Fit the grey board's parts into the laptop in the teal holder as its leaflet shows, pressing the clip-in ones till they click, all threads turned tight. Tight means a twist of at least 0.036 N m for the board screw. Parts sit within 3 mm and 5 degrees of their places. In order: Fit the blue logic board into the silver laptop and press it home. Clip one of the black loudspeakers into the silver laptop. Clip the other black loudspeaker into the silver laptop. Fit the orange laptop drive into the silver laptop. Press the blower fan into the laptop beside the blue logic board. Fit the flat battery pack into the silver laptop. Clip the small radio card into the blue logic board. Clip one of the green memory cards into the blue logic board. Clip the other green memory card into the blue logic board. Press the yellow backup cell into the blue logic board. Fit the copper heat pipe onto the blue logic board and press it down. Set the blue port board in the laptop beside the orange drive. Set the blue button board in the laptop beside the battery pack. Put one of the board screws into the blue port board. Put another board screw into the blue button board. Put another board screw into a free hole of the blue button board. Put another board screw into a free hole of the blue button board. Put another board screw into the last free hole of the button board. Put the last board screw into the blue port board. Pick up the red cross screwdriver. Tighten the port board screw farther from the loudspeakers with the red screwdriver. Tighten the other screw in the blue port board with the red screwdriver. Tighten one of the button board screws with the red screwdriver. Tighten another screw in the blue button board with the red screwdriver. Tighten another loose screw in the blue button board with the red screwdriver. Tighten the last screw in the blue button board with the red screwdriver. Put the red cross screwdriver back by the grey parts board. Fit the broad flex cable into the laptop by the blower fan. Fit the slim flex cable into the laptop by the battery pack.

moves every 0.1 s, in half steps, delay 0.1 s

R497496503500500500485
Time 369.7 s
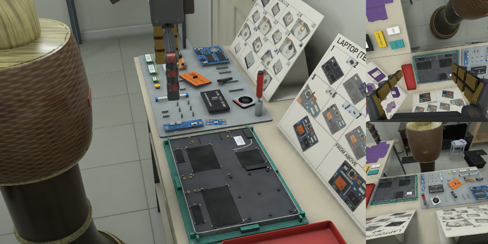C534 R491590417499600500488500599132e426451462

R499500513
R501504525
R503512549500496500500
R508520573500490500500
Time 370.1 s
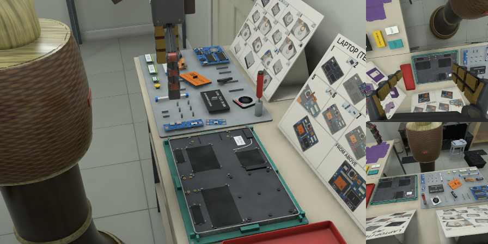C534 R492591420499600500488500599132e427451463

R511530599500484500500
R513536617501480499500
R513538626501476499500
R513538628501472499500
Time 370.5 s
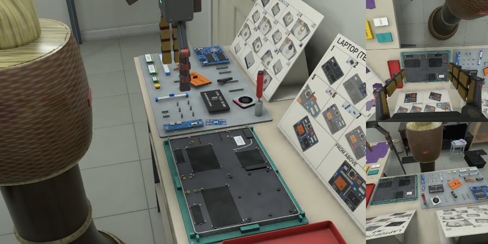C534 R495598441499600499476501597117e429451470

R515538630501470499500
R516540628503468500500
R513540628503466500500
R515540627504464498500
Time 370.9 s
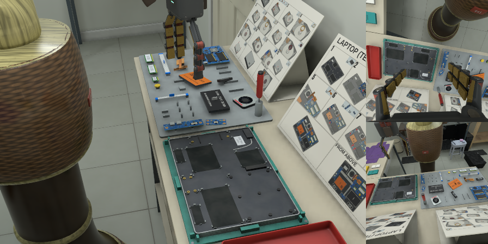C534 R499606467499600498456501590117e435453479

R515540627504462498500
R515540627504462498500
R516538628504462498500
R516538625504460498500
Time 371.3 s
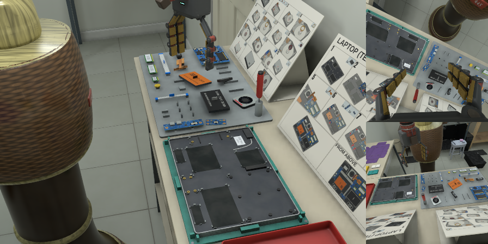C534 R502615494499600499434500575117e443458491

R516538625504460498500
R516540625503460500500
R516538625503460500500
R518538624504458498500
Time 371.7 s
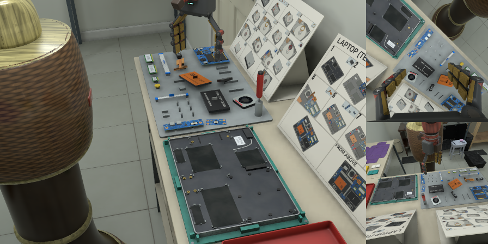C534 R506624520499600498415500553117e450465505

R518538624504460498500
R518538624504460498500
R516538625504462498500
R516538625503464497500
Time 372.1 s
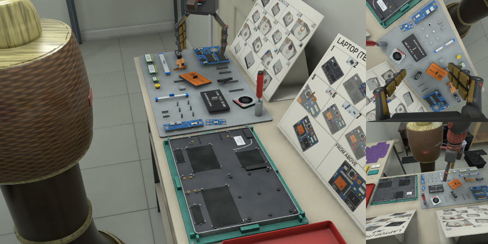C534 R509633546499600499404499527117e456474520

R516538625501464499500
R516538625503466500500
R519540625504468498500
R519540625504470498500
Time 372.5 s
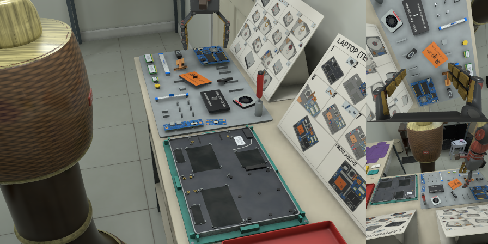C534 R513642572499600498400499503117e460485536

R516540620504474498500
R516540611504478498500
R512538592503482500500
R509534572503486500500
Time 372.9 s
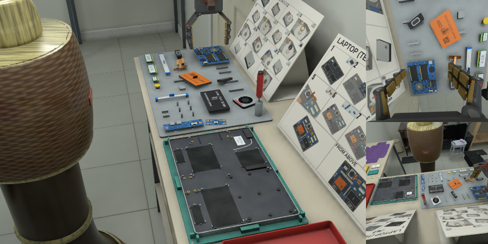C534 R517651597499600499401499485117e462500550

R507530548503490497500
R504526531
R503520517
R502512504503500500500
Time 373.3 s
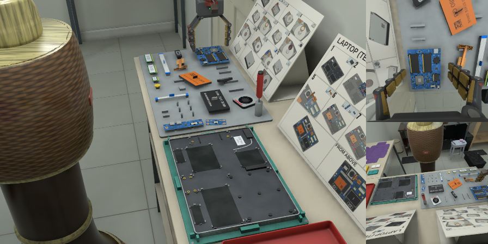C534 R518658606500600499402500479117e463510557

R500506500
R500502497
hold
hold
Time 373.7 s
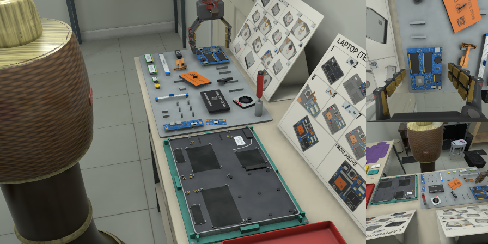C534 R518660607500600500402500479117e463513558

R497496497
hold
hold
R496494496
R494492495
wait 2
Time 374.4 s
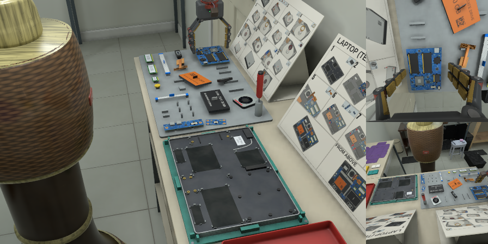C534 R518659606500600500402500479117e463512558

hold
hold
R500496497
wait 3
R500502497
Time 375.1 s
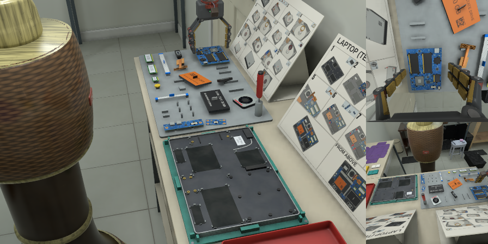C534 R518659606500600500402500479117e463512558

R504510496
R508522494
R508528494
R504524496
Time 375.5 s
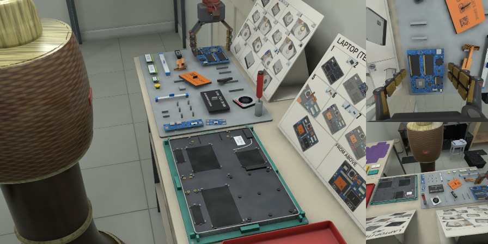C534 R519663606500600500402500479117e464515558

R500514497
R497506497
hold
hold
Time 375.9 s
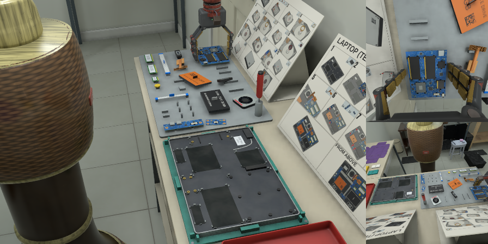C534 R520667606500600500402500479117e466519558

R499496499499500499482
hold
hold
hold
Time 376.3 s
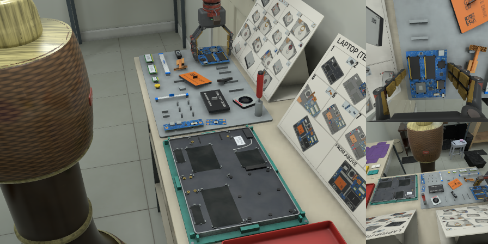C534 R520667606500600499402500479117e465519559

R498496496
hold
hold
hold
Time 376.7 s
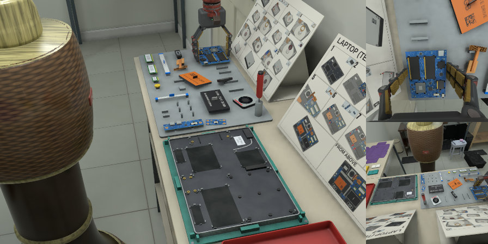C534 R520667606500600499402500479108e465519559

hold
hold
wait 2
R499480499
R497464494
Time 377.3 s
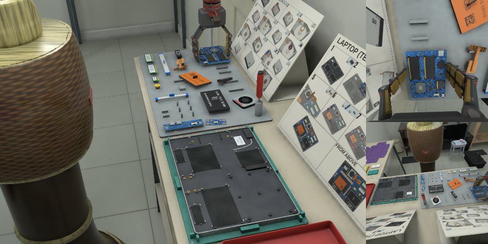C534 R520667606500600499402500479107e465519559

R495446470
R491444437
R492454401
R490470377
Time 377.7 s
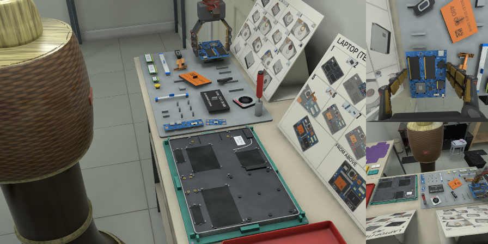C534 R519657598501600500402501479107e464509554

R488486362
R488492362500500500500
R488496362
R488496362
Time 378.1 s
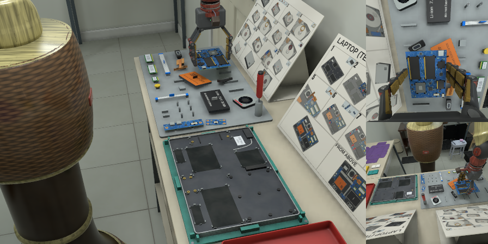C534 R517655570501600501402501479107e466498540

R488496362
R486498360
R488498362499500499500
R489496360
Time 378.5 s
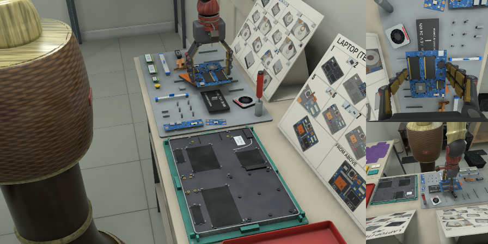C534 R514655542501600501402501479107e468492525

R492496360
R496496359
R503498360497500497500
R509498360
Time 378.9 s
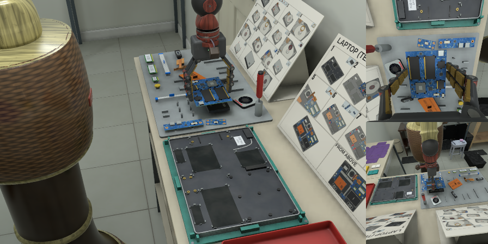C534 R513655513501600501402502478107e470489507

R516496361
R524494364
R532496365
R537496365
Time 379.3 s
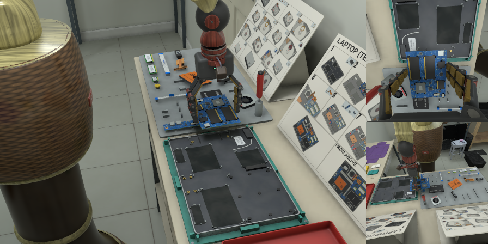C534 R517655485502600501402502478107e471489488

R543496364
R544496366499502499500
R544496369
R544496369497500497500
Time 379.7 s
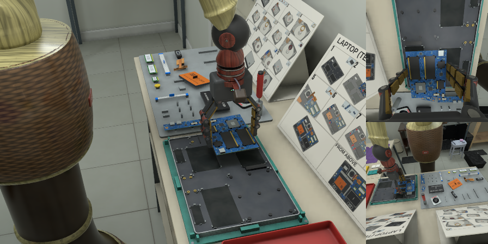C534 R525655458502600502402502479107e473492471

R545498371497500497500
R542500377
R538504393
R533506410
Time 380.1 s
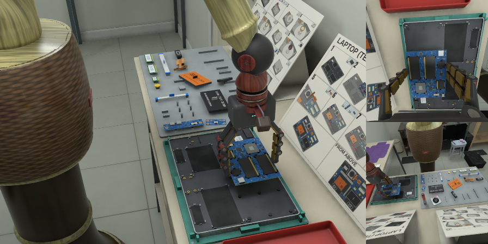C534 R534655431503600501402503479107e474499456

R526512431
R518514449
R510518469
R505518483
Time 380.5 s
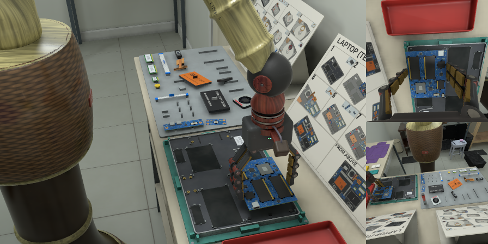C534 R539659418503600501402503479107e476507447

R501514496
R500508500
hold
R499500501
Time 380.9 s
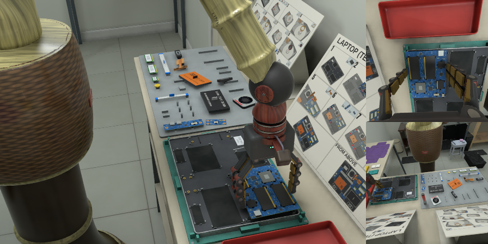C534 R540662416503600500402503479107e477511446

hold
hold
hold
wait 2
R497494506
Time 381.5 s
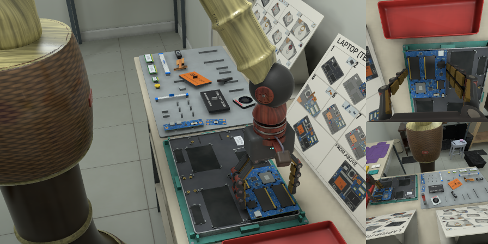C534 R540663416503600500402503479107e477511446

hold
R497496506
Re510502495
hold
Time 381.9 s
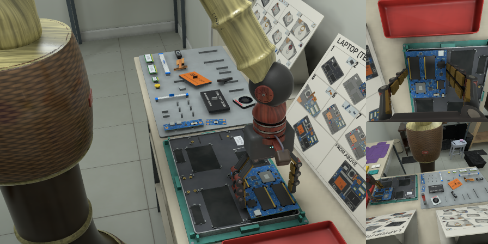C534 R540663417503600500402503479107e477511446

hold
hold
R499494501
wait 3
R493496504
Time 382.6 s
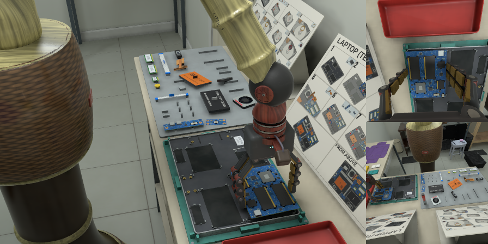C534 R540663417503600500402503479107e477511446

R489498506
R487500505
R489502503
R492504503
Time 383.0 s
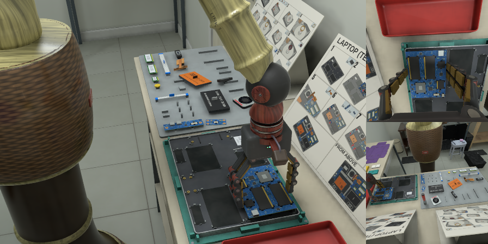C534 R539663417503600500402503479107e477510446

R496504504
R499502501
R499500501
hold
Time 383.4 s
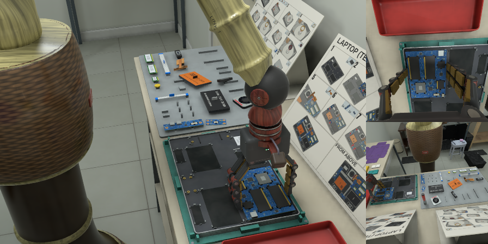C534 R538665418503600500402503479107e477511446

hold
R497498503499500499510
R497498503500500500505
hold
hold
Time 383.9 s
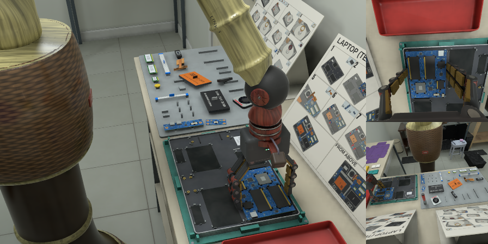C534 R538665418503600500402503479107e478512446

R499498501500500497500
hold
R497494500
hold
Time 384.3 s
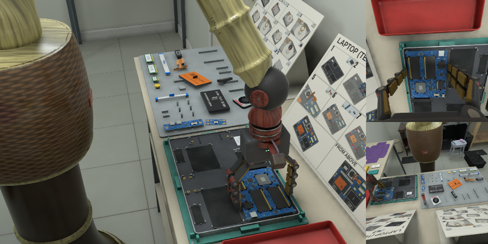C534 R538665418503600501402503479112e477512446

hold
hold
R499488501
R497476503
R497468503
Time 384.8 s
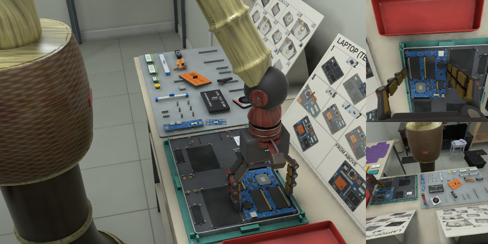C534 R538665418503600501402503479112e477511446

R497470503500500500460
R499478501500500500460
R500490500500500500460
R501498501
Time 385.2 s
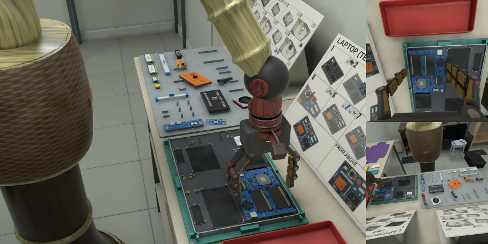C534 R538659418504600500402504479112e476507446

R503498500499500501500
R503496503500500503460
R503496503500500503460
R504494501499500501460
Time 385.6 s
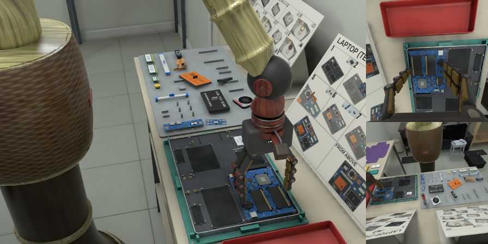C534 R539660417502600500402502479091e477508446

R504494501499500501460
R504494501501500501467
R504496501501500501500
R503496500
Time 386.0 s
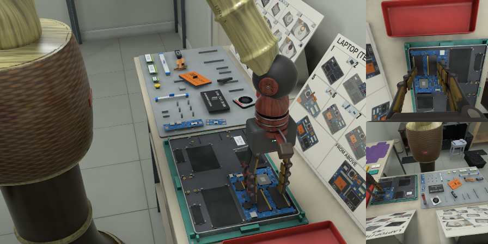C534 R540660418501600500402501479055e477509447

R501498501499500501500
R501496501
R500496503
R499500501
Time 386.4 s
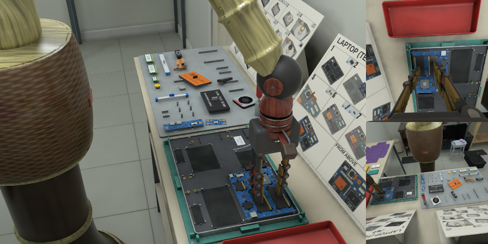C534 R541660417500600500402500479040e478510447

R499504501
R497506500
R499504501
R497506503
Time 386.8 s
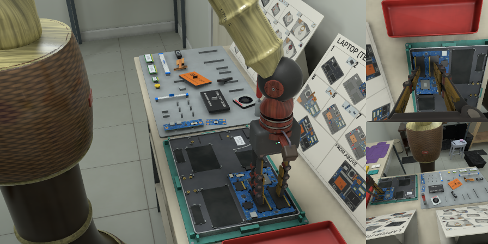C534 R542661417500600500402500479040e478511447

R499506501
R499508501
R499512501
R499516501
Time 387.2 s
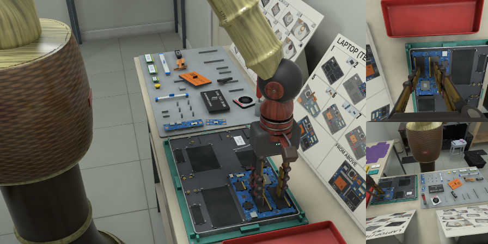C534 R542662417500600500402500479040e479512447

R499518501
hold
hold
R497502503500500497503
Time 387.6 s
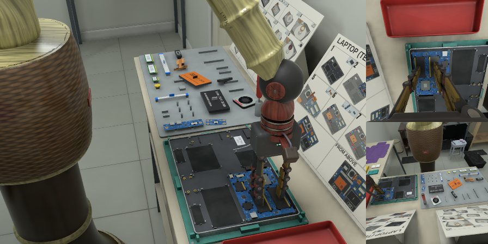C534 R542662417499600500402499479041e479514447

R496486504500500497523
R493460519
R487438540500498497500
R478440578497496497500
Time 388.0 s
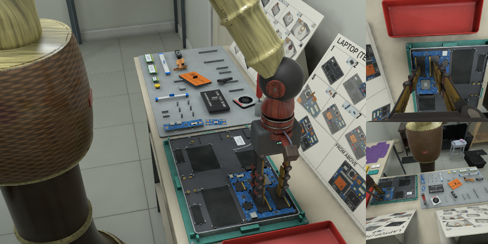C534 R542660418500600500402500479040e478510448

R472460611496492499500
R471480630493490499500
R474490629492490500500
R471496630492490500500
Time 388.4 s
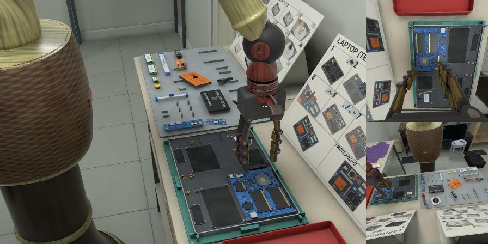C534 R537651438502600497403501474064e475497461

R472498628493488499500
R470498628491486497500
R468496630490486499500
R471496632489486500500
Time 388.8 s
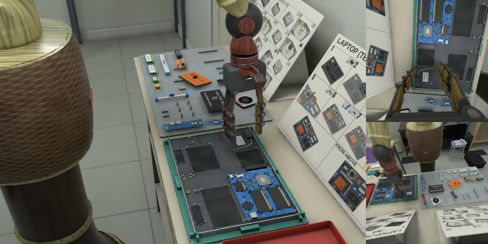C534 R532651465504599490406500466064e474491479

R477498632489486500500
R480500629490486499500
R482498629490486499500
R487496631490486499500
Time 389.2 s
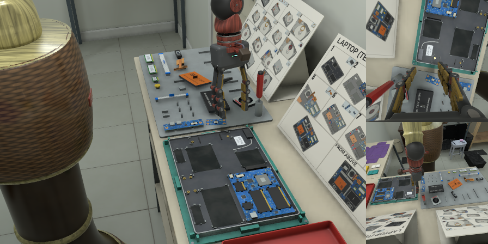C534 R527651492506598482410497457064e472490499

R489498630489486500500
R497498629490486502500
R499498629490486502500
R504498630492488500500
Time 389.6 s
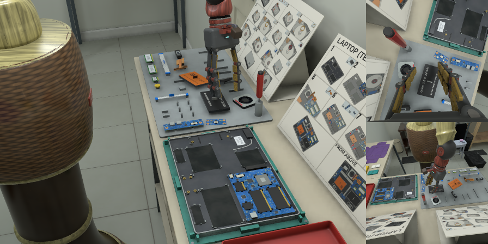C534 R526651519508596473415493448064e469493519

R504498627494490500500
R506500616494492500500
R506504602496492502500
R505508582497494500500
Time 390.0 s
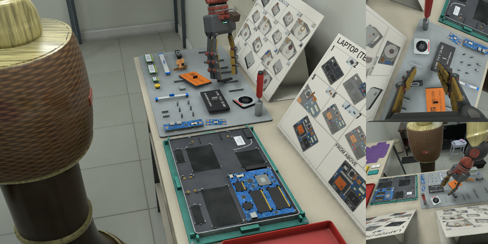C534 R527651546510594468419489443064e467500537

R506508563500496500500
R503514541500498500500
R502516524
R500514508
